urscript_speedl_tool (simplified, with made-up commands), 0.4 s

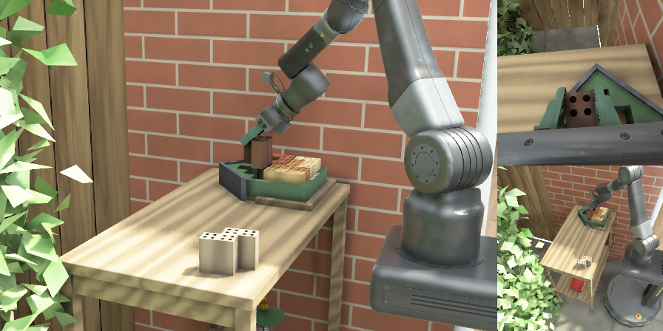R 4 381 1624, -68 68 27, 37 0 93, 32. Base. Camera 525, 0 27 96, 100 -1 0

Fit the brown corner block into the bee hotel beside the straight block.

speedl(in_tool([-0.037, 0.000, 0.033, 0.00, 0.00, 0.00]), a=5)
rq_move(204)
set_base([0.000, 0.000, 0.000])
